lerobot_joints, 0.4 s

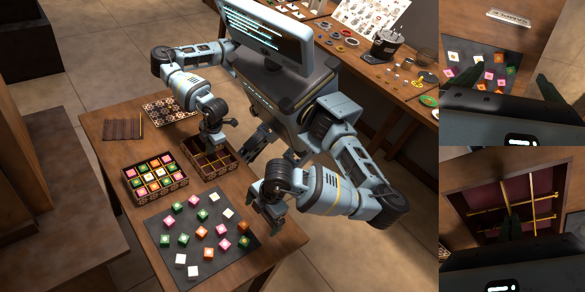R joints 124 15 -93 117 90 -87 104, 372 0 51, 1 0 -100, 3 100 0, 2. L joints 129 72 -83 117 99 -101 45, 435 363 144, 0 -1 -100, 2 100 -1, 110. Torso joints 337. Base. Camera 880 624 968, -45 -50 -74, -82 57 11
{"right_j1.pos": 123.6, "right_j2.pos": 14.5, "right_j3.pos": -93.3, "right_j4.pos": 116.8, "right_j5.pos": 89.7, "right_j6.pos": -86.8, "right_j7.pos": 104.2, "right_grip.pos": 2, "left_j1.pos": 129.3, "left_j2.pos": 72.1, "left_j3.pos": -83.4, "left_j4.pos": 117.2, "left_j5.pos": 98.7, "left_j6.pos": -100.8, "left_j7.pos": 44.9, "left_grip.pos": 100, "t1.pos": 336.6, "forward.pos": 0.0, "left.pos": 0.0, "turn_left.pos": 0.0}

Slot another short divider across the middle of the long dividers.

{"right_j1.pos": 121.7, "right_j2.pos": 14.6, "right_j3.pos": -94.9, "right_j4.pos": 116.6, "right_j5.pos": 87.3, "right_j6.pos": -85.6, "right_j7.pos": 104.1, "right_grip.pos": 0, "left_j1.pos": 129.3, "left_j2.pos": 72.1, "left_j3.pos": -83.4, "left_j4.pos": 117.2, "left_j5.pos": 98.7, "left_j6.pos": -100.8, "left_j7.pos": 44.9, "left_grip.pos": 100, "t1.pos": 336.6, "forward.pos": 0.0, "left.pos": 0.0, "turn_left.pos": 0.0}
